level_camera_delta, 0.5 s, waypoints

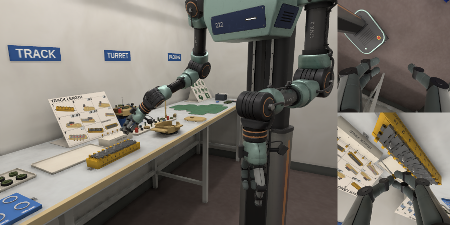R -230 309 1151, -70 68 22, 16 44 -88, 0, tips 0 -7 145, 12 9 147, -12 3 144. L 218 338 585, 4 100 2, -6 2 -100, 62, tips 0 40 146, 12 -39 147, -12 -39 147. Base. Camera 441, 0 20 98, 100 3 0

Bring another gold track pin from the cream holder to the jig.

R517516403555425492500t500507497i500490496m500498499 L500500501500501499499t500500500i500501500m500500499 B500500500
